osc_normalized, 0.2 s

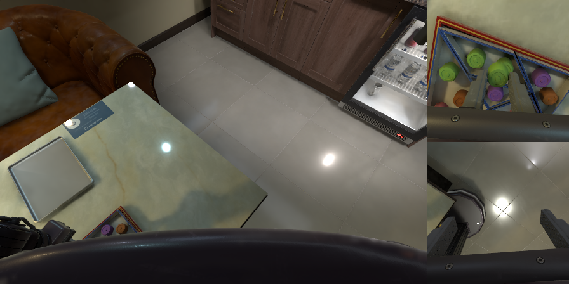R 457 -436 485, 1 0 -100, 0 -100 0, 110. L 163 373 86, 0 0 -100, 88 -48 0, 27. Base. Camera 121 -1 696, 52 -1 -86, -2 -100 0

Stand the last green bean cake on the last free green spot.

[0.000, 0.000, 0.000, 0.000, 0.000, 0.000, -1.00, -0.138, -0.117, 0.005, 0.009, 0.003, -0.008, 0.51, 0.000, 0.000, 0.000]
